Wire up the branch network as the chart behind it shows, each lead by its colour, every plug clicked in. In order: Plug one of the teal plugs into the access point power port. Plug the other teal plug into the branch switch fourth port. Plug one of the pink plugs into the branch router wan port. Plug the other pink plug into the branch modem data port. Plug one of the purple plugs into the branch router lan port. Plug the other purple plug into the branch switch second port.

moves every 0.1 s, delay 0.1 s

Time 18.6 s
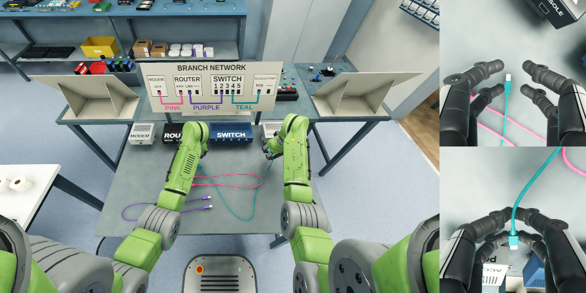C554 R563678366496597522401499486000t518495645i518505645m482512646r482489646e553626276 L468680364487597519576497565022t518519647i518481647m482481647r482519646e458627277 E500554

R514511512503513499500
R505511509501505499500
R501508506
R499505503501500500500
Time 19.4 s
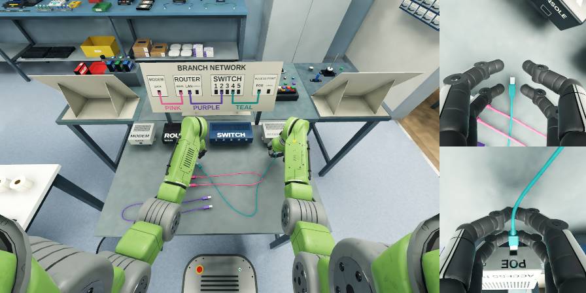C554 R566683372499597526400500499000t518495645i518505645m482512646r482489646e554627280 L468680364487598517577499564022t518519647i518481647m482481647r482519646e458626279 E500554

hold
hold
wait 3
R500498505500501500500
R500498509499501500500
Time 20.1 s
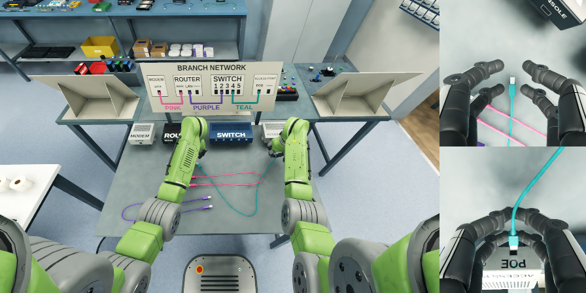C554 R567683372499597526400500499000t518495645i518505645m482512646r482489646e554626281 L468680364487598517577499564022t518519647i518481647m482481647r482519646e458626279 E500554

R500499508
R500499506
R500499504
R499499504
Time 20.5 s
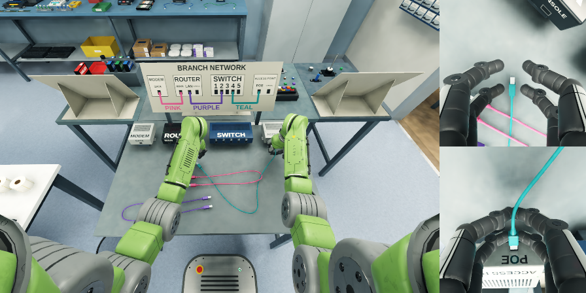C554 R567683376500597524400500499000t518495645i518505645m482512646r482489646e555625284 L468680364487598517577499564022t518519647i518481647m482481647r482519646e458626279 E500554

R499498505
R499499505
R500499504
hold
